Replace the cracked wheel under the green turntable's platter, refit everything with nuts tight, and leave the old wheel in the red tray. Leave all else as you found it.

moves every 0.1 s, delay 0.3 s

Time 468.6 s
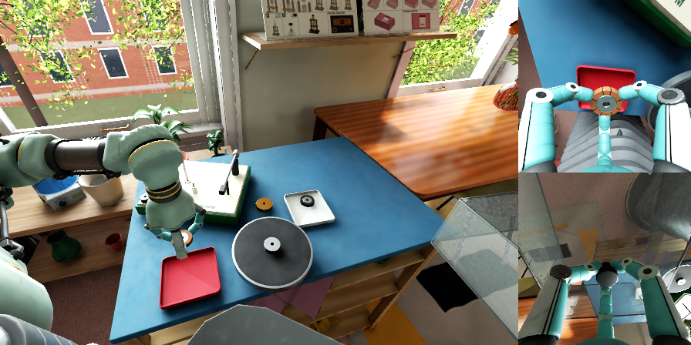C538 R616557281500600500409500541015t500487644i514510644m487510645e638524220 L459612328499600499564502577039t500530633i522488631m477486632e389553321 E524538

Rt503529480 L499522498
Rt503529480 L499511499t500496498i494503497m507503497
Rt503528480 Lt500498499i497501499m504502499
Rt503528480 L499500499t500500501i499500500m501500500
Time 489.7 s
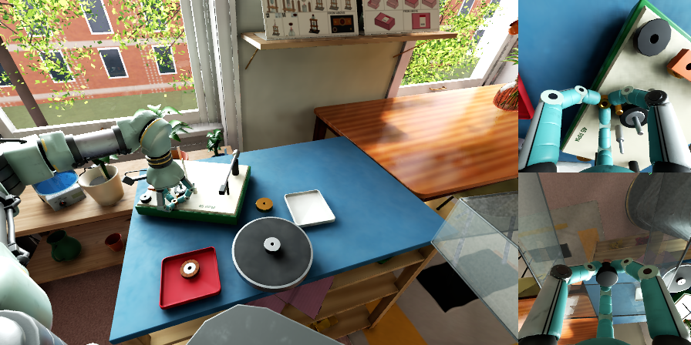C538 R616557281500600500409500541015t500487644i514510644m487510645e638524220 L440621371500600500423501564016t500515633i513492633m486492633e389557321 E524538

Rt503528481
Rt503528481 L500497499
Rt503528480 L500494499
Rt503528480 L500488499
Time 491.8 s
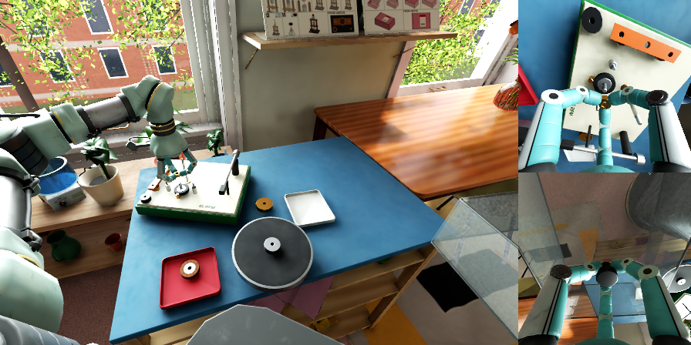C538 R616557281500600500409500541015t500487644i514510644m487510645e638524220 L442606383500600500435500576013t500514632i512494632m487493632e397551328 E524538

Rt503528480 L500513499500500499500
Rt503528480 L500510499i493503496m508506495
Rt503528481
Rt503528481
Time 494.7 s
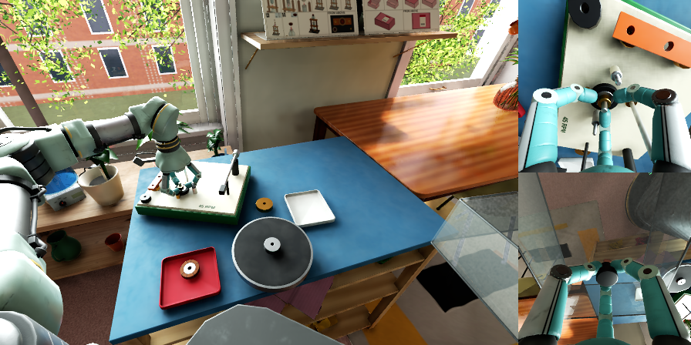C538 R616557281500600500409500541015t500487644i514510644m487510645e638524220 L442618383500600500435500576030t500524632i520490632m480489632e397556328 E524538

Rt503528480 L463466519500515500500
Rt503528480 L454482524500519500500
Rt503528480 L451497526500520500500
Rt503528480 L456515524500518500500
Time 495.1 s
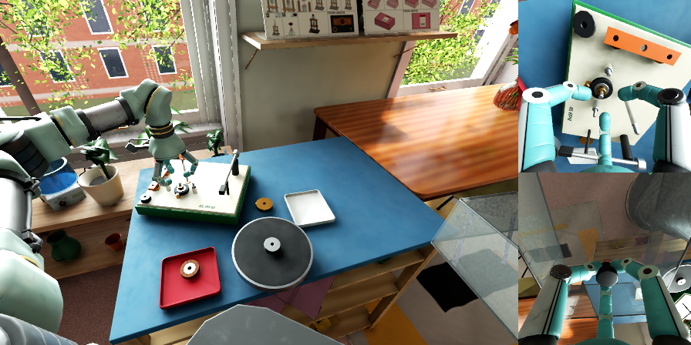C538 R616557281500600500409500541015t500487644i514510644m487510645e638524220 L439607385501600500439500579042t500529632i525486632m474486632e397551328 E524538

Rt503528480 L464529519501515501500
Rt503528480 L476534512501510501500
Rt503528480 L487529506
Rt503528480 L494519502
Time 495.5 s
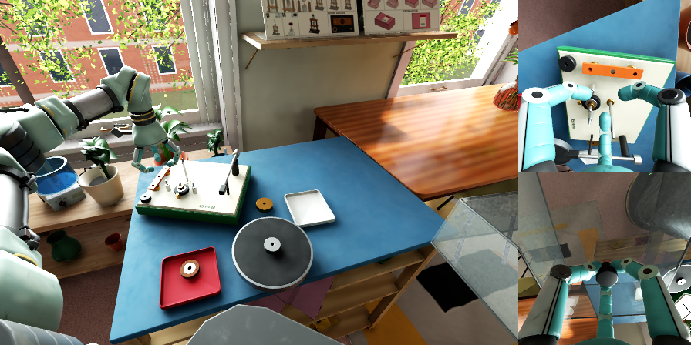C538 R616557281500600500409500541015t500487644i514510644m487510645e638524220 L426604393501600499455501589043t500529632i526486632m474486632e397549328 E524538

Rt503528480
Rt503528480
Rt503528480
Rt503528480
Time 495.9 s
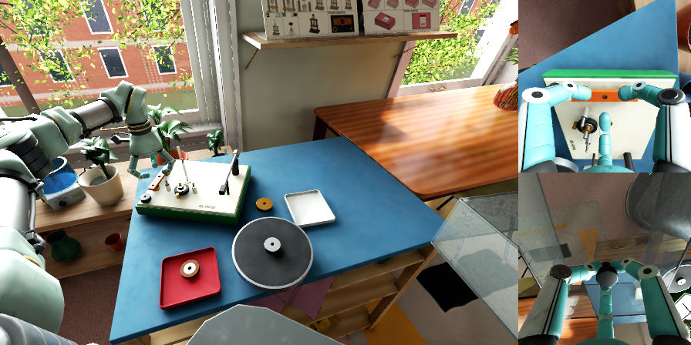C538 R616557281500600500409500541015t500487644i514510644m487510645e638524220 L420613396500600500463500593043t500529632i526486632m474486632e398553329 E524538

Rt503528480
Rt503528480 L500499499
Rt503528480 L499504498
Rt503528480 L499510498
Rt503528480 L499513498
Rt503528480 L499513498t500495500i497501500m504502500
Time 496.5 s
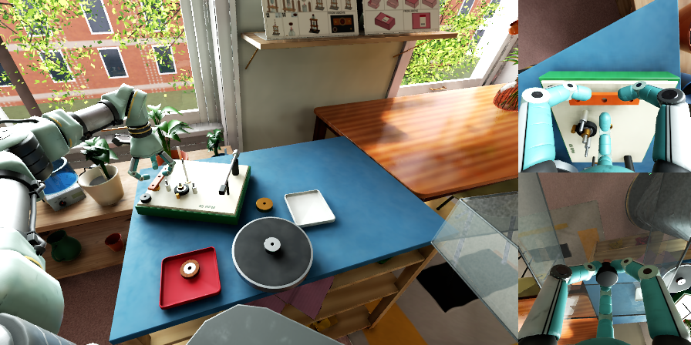C538 R616557281500600500409500541015t500487644i514510644m487510645e638524220 L419615396500600500463500593043t500529632i526486632m474486632e398553329 E524538

Rt503528480 L500509499t500494500i496502500
Rt503528480 L500505499m504502500
Rt503528480 Lt500497500i496502500m504502500
Rt503528480 Li496502500m504502500
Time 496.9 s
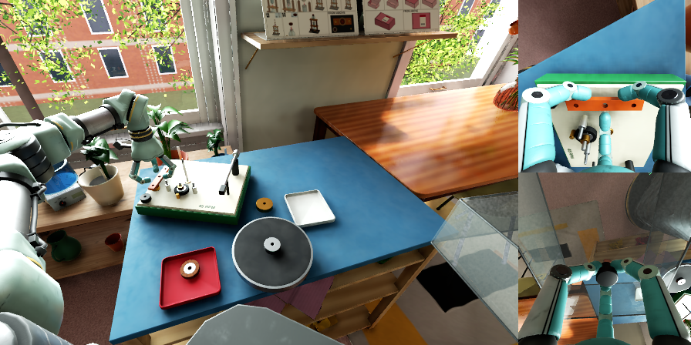C538 R616557281500600500409500541015t500487644i514510644m487510645e638524220 L419618396500600500463500593041t500528632i525486632m475486632e398555329 E524538

Rt503528480 Lt500498500i496502500m504502500
Rt503528480 Lt500502500i496502500m500499500
Rt503528480 Li496502500
Rt503528480 Li496502500
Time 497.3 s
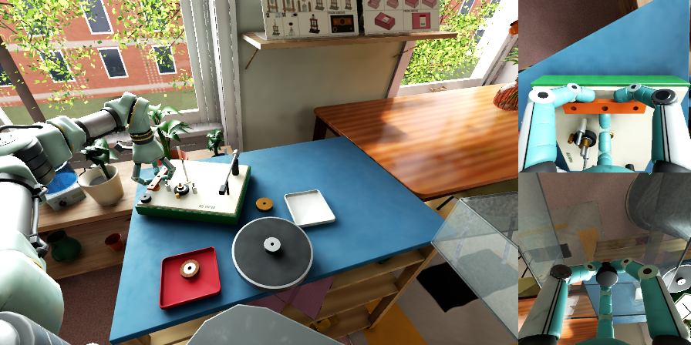C538 R616557281500600500409500541015t500487644i514510644m487510645e638524220 L419620396500600500463500593030t500523632i520488632m480488633e398555329 E524538

Rt503528480 Lt500499500i499500499m502501499
Rt503528480 Lt500497499i498501498m504503498
Rt503528480
Rt503528480
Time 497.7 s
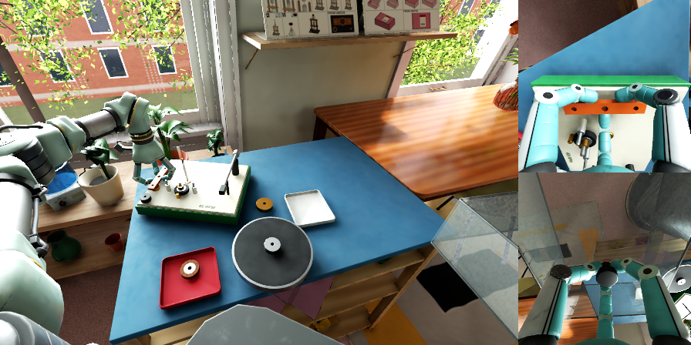C538 R616557281500600500409500541015t500487644i514510644m487510645e638524220 L419620396500600500463500593029t500524632i517491633m479487633e398556329 E524538

Rt503528480 Lt500499500
Rt503528480
Rt503528480
Rt503528480
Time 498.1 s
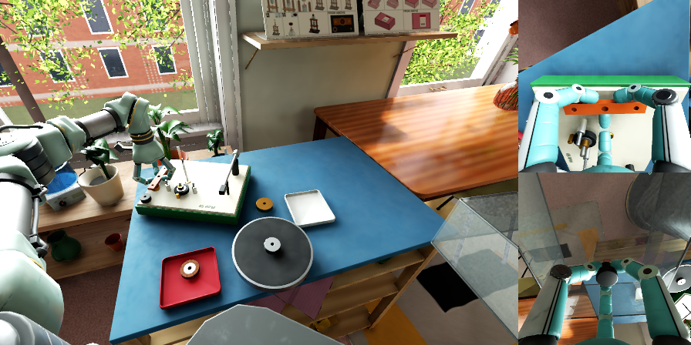C538 R616557281500600500409500541015t500487644i514510644m487510645e638524220 L419620396500600500463500593027t500522632i517492632m480489633e398556329 E524538

Rt503528480 L500497499
Rt503528480 L500494499
Rt503528480 L500487498
Rt503528480 L500474498
Rt503528480 L501460498500503500500e504480503
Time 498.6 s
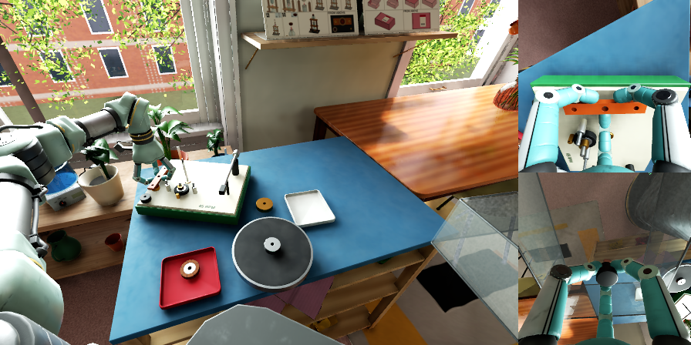C538 R616557281500600500409500541015t500487644i514510644m487510645e638524220 L419620396500600500463500593027t500522632i517492632m480489633e398555329 E524538

Rt503528480 L506447496500513500500
Rt503528480 L513441493500525500500
Rt503528480 L521451488500541500500
Rt503528480 L528466485500553500500
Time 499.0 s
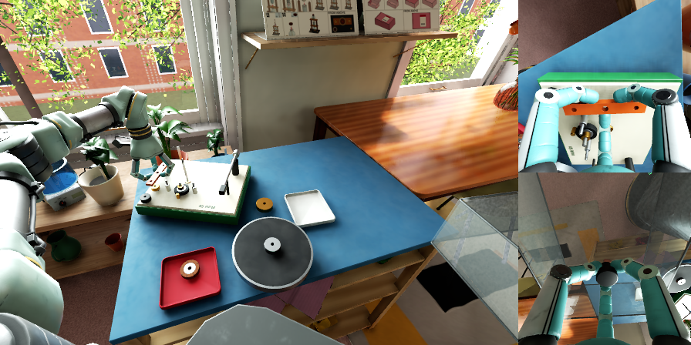C538 R616557281500600500409500541015t500487644i514510644m487510645e638524220 L419614396500600500463500593027t500522632i517492631m480489633e398553328 E524538

Rt503528480 L531482483500561500500
Rt503528480 L533491483500565500500
Rt503528480 L533496483500566500500
Rt503528480 L533499483500566500500
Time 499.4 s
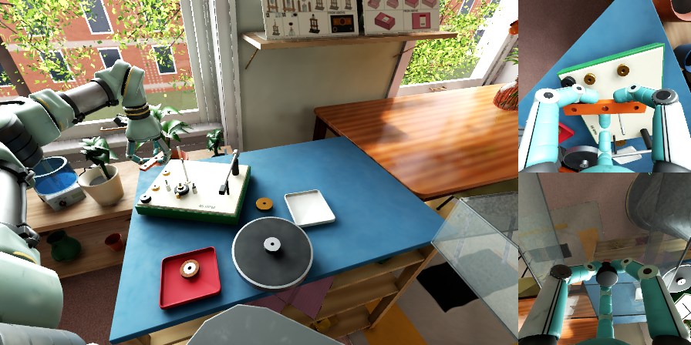C538 R616557281500600500409500541015t500487644i514510644m487510645e638524220 L424599394500600500496500600027t500522632i517492631m480489633e398545328 E524538

Rt503528480 L532507483500564500500
Rt503528480 L529516485500558500500
Rt503528480 L521523488500542500500
Rt503528480 L513524493500526500500
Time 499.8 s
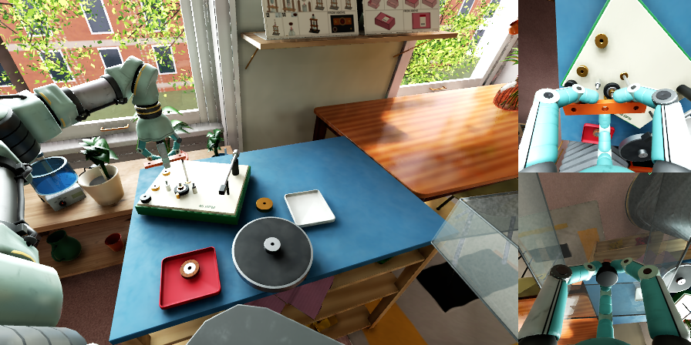C538 R616557281500600500409500541015t500487644i514510644m487510645e638524220 L434598389500600500560500580027t500522632i517492631m480489633e398543328 E524538

Rt503528480 L506518496
Rt503528480
Rt503528480 L500503498500501499500
Rt503528480
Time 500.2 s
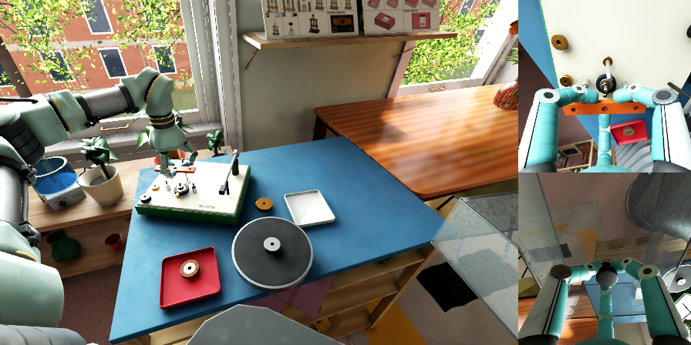C538 R616557281500600500409500541015t500487644i514510644m487510645e638524220 L442604385500600500592500539027t500522632i517492631m480489633e399545329 E524538

Rt503528480
Rt503528480
Rt503528480 L499500499
Rt503528480 L499507499500501500500
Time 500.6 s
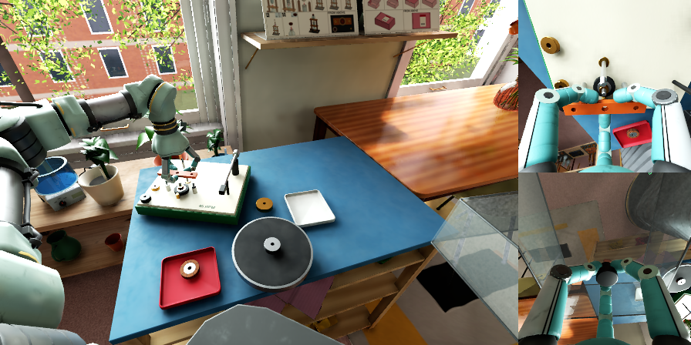C538 R616557281500600500409500541015t500487644i514510644m487510645e638524220 L443606385500600500593500537027t500522632i517492631m480489633e399546329 E524538

Rt503528480 L499514499500502500500
Rt503528480 L499517499
Rt503528480 L499515499
Rt503528480 L499512499
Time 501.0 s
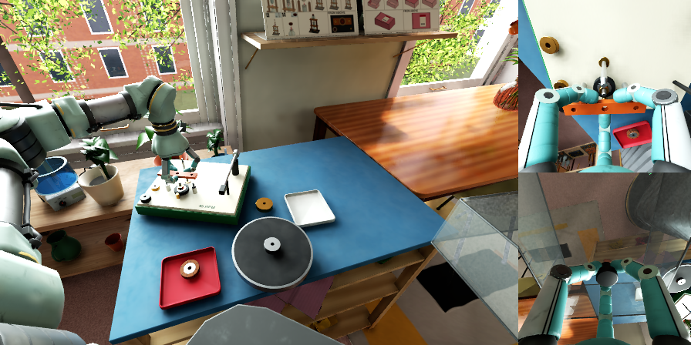C538 R616557281500600500409500541015t500487644i514510644m487510645e638524220 L442607385500600500593500537027t500522632i517492631m480489633e399546329 E524538

Rt503528480 L499508499
Rt503528480 L499505498
Rt503528480
Rt503528480
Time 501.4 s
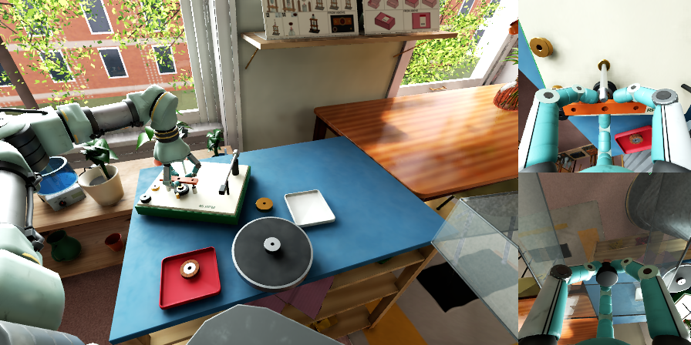C538 R616557281500600500409500541015t500487644i514510644m487510645e638524220 L442612385500600500594500535027t500522632i517492631m480489633e399548329 E524538

Rt503528480 L500499499
Rt503528480
Rt503528480
Rt503528480 L500499499
Rt503528480 L500502499
Rt503528480 L499505499
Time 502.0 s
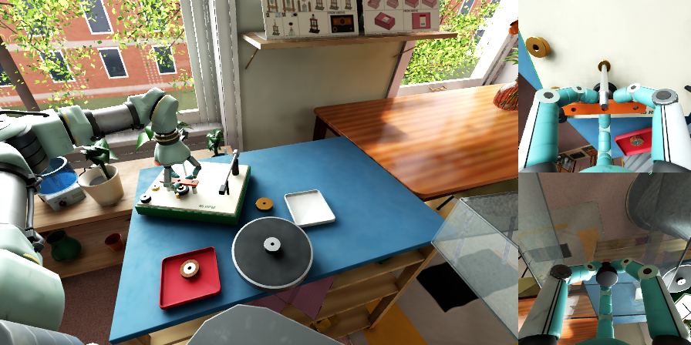C538 R616557281500600500409500541015t500487644i514510644m487510645e638524220 L442614385500600500594500535027t500522632i517492631m480489633e399549329 E524538

Rt503528480 L499506499
Rt503528480 L499506499
Rt503528480 L499504499
Rt503528480 L500502499
Rt503528480 Lt500501500i501498500m501501499
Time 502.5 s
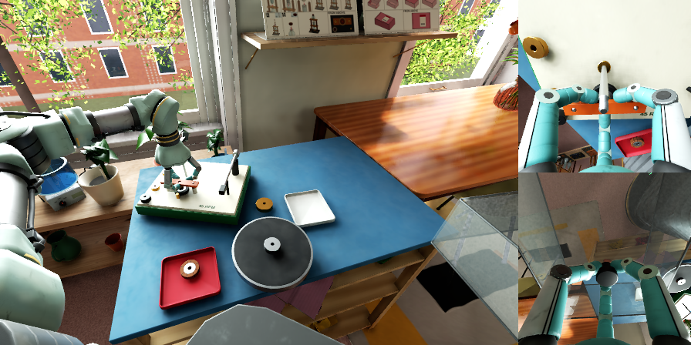C538 R616557281500600500409500541015t500487644i514510644m487510645e638524220 L442615385500600500594500535027t500522632i517492631m480489633e399550329 E524538

Rt503528480 Lt500504501i505496501m498498500
Rt503528480 L500498499t500506501i508494501m495497500
Rt503528480 Lt500505500i507495501
Rt503528480 Lt500503500
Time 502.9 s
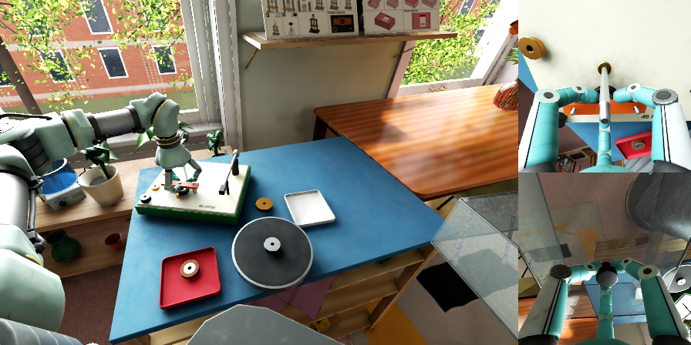C538 R616557281500600500409500541015t500487644i514510644m487510645e638524220 L442616385500600500594500535028t500523632i517491632m480489633e399550329 E524538

Rt503528480
Rt503528480
Rt503528480
Rt503528480 L499497499
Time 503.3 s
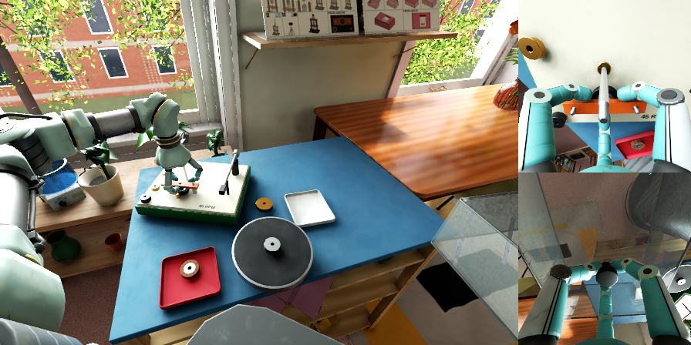C538 R616557281500600500409500541015t500487644i514510644m487510645e638524220 L442616385500600500594500535041t500529633i525486633m475486633e399550329 E524538

Rt503528480 L499489499
Rt503528480 L499477499
Rt503528480 L496461499500498500500
Rt503528480 L491449499500493500500t500496500i497502500m503502500
Rt503528480 L475450500500479500500t500496499i495503498m505503498
Rt503528480 L458460501500465500500t500497500i497502500m503501500
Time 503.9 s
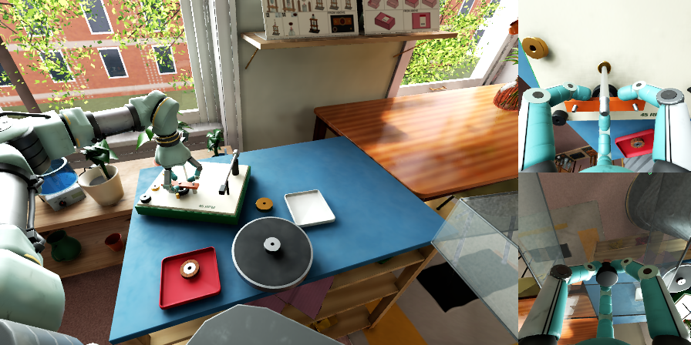C538 R616557281500600500409500541015t500487644i514510644m487510645e638524220 L442614385500600500594500535042t500529633i525485633m475486633e399549329 E524538

Rt503528480 L445484501500455500500t500496498i494503497m505503497
Rt503528480 L442507502500453500500t500500501i500500501m500500501
Rt503528480m546477446 L454530501500462500500t500501501
Rt503528480 L470544501500475501500
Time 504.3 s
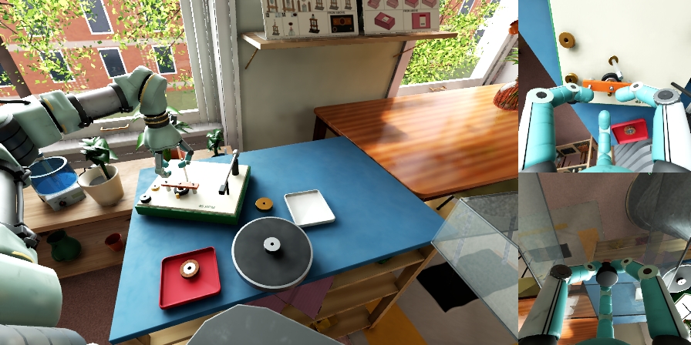C538 R615557281500600500409500541015t500487644i514510644m487510645e638524220 L437600386500600500587500550034t500525632i522488632m479488632e396544327 E524538

Rt503528480 L485544500
Rt503528480 L494536499
Rt503528480 L498522499
Rt503528480
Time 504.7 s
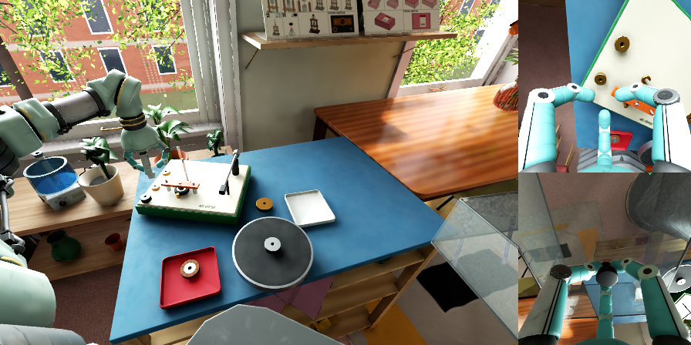C538 R616557281500600500409500541015t500487644i514510644m487510645e638524220 L422606387501600500558500581033t500525633i521488633m479488632e391548323 E524538

Rt503528480
Rt503528480
Rt503528480
Rt503528480
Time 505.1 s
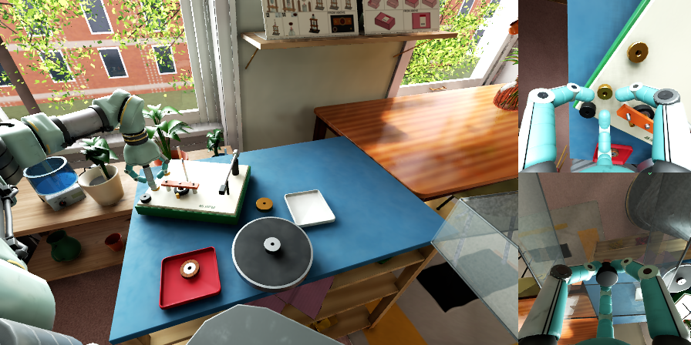C538 R616557281500600500409500541015t500487644i514510644m487510645e638524220 L420615387500600500555500584034t500525633i521488633m479488633e391551322 E524538

Rt503528480 L500500499
Rt503528480 L500506499500499500500
Rt503528480 L500512500
Rt503528480 L500515500
Rt503528480 L500515500500499499500t500495500i496502500m504502500
Rt503528480 L500511499t500494500m504503500
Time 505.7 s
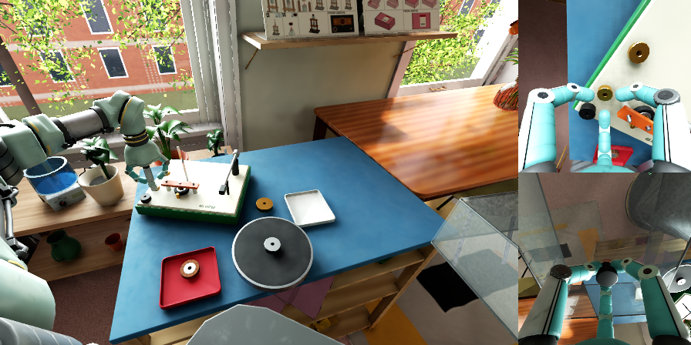C538 R616557281500600500409500541015t500487644i514510644m487510645e638524220 L420616387500600500555500584034t500525633i521488633m479488633e391552322 E524538

Rt503528480 Li495503500m504503500e503500502
Rt503528480 Lt500496500i495503500m504503500
Rt503528480 Lt500497500i495503500m505502500
Rt503528480 Lt500501499i499501499m501500499
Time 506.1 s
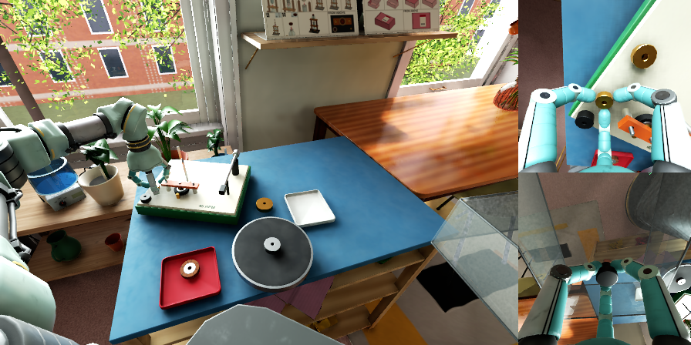C538 R616557281500600500409500541015t500487644i514510644m487510645e638524220 L420621387500600500554500584027t500521633i519489633m481489633e391554323 E524538

Rt503528480 Lt500499497i496502496m505502496
Rt503528480 Lt500495496i492504494m508504494
Rt503528480 Lt500494496i491505494m509505494
Rt503528480
